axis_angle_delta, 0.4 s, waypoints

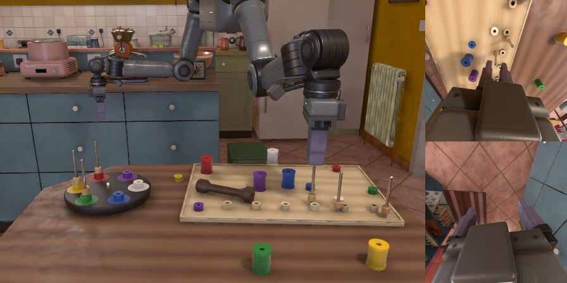R 497 -261 838, 0 0 -100, 0 -100 0, 94. L 90 805 976, 0 0 -100, 37 93 0, 20. Base. Camera 483 1438 1247, -26 -91 -31, -96 28 -1

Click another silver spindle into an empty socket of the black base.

right position: 0.0 0.0 0.0
left position: 0.0 -0.1 -6.1; rotation: 0.71 0.68 0.17 0.1
base: 0.0 0.0 0.0
